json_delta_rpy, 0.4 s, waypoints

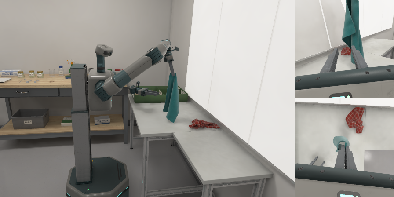R 651 -21 1204, 30 -7 -95, -15 -99 2, 3. L 559 136 985, 79 -62 0, -62 -79 0, 45. Base. Camera 79 -1640 1536, 21 93 -31, 98 -20 4

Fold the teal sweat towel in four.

{"right": {"position": {"x": -2.1, "y": -1.3, "z": 0.4}, "rotation": {"roll": 1.1, "pitch": 2.0, "yaw": 20.3}, "grip": 0.00}, "left": {"position": {"x": -1.1, "y": -0.3, "z": -0.1}, "rotation": {"roll": 0.1, "pitch": 0.0, "yaw": -0.2}}}
